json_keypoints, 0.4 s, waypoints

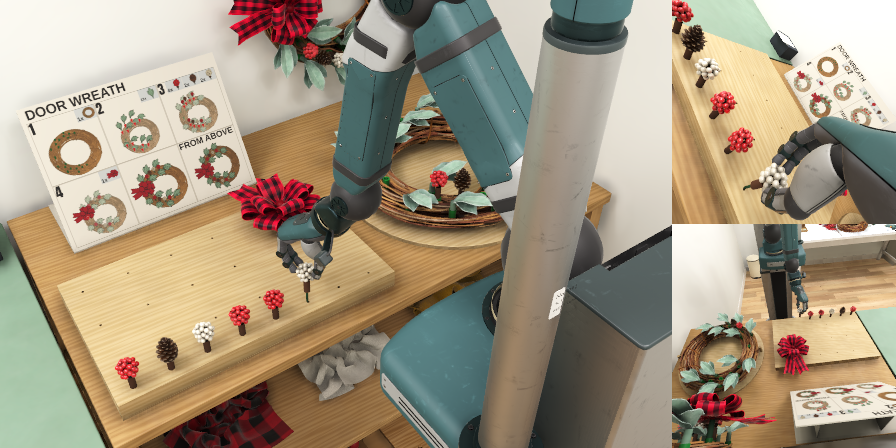R 463 114 87, 4 -10 -99, 92 38 0, 27, tips 16 24 124, 24 66 125, 7 66 125. Base. Camera -347 540 940, 66 -40 -64, -54 -84 -3
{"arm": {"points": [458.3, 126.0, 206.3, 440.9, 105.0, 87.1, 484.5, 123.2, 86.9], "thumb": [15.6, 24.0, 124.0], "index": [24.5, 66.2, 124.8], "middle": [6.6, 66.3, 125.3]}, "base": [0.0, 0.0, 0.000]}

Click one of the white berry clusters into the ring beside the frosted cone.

{"arm": {"points": [459.5, 115.6, 294.7, 448.6, 97.7, 175.4, 479.1, 109.6, 175.3], "thumb": [18.3, 52.0, 114.6], "index": [22.0, 53.9, 121.3], "middle": [5.8, 51.9, 119.7]}}
